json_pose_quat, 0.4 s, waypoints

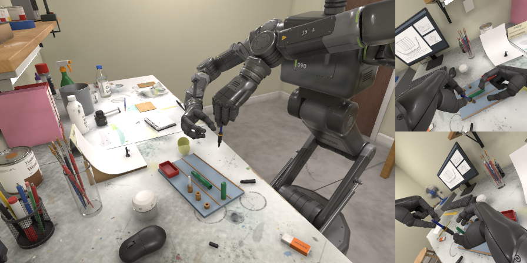R 511 -57 152, -8 98 -17, 100 9 0, 26, tips 15 26 125, 24 66 125, 6 67 126, -10 40 66, -21 39 59. L 506 10 203, 3 -18 -98, -100 -3 -2, 0, tips 15 -36 125, 16 -54 126, 7 -44 67, -10 -42 60, -21 -40 54. Base. Camera 898 478 511, -48 -73 -48, -82 57 -4
{"right": {"position": [0.511, -0.057, 0.152], "rotation": [0.475, -0.518, -0.563, -0.435], "gripper": 0.026, "thumb": [0.015, 0.026, 0.125], "index": [0.024, 0.066, 0.125], "middle": [0.006, 0.067, 0.126], "ring": [-0.010, 0.040, 0.066], "little": [-0.021, 0.039, 0.059]}, "left": {"position": [0.506, 0.010, 0.203], "rotation": [0.056, 0.713, -0.695, 0.074], "gripper": 0.000, "thumb": [0.015, -0.036, 0.125], "index": [0.016, -0.054, 0.126], "middle": [0.007, -0.044, 0.067], "ring": [-0.010, -0.042, 0.060], "little": [-0.021, -0.040, 0.054]}, "base": [0.000, 0.000, 0.000]}

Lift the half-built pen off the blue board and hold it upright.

{"right": {"position": [0.509, -0.031, 0.146], "rotation": [0.474, -0.519, -0.563, -0.435], "gripper": 0.021, "thumb": [0.015, 0.028, 0.124], "index": [0.023, 0.066, 0.125], "middle": [0.007, 0.066, 0.125], "ring": [-0.010, 0.041, 0.066]}, "left": {"position": [0.507, 0.011, 0.203], "rotation": [0.057, 0.713, -0.695, 0.072], "thumb": [0.015, -0.042, 0.123], "index": [0.017, -0.048, 0.125]}}
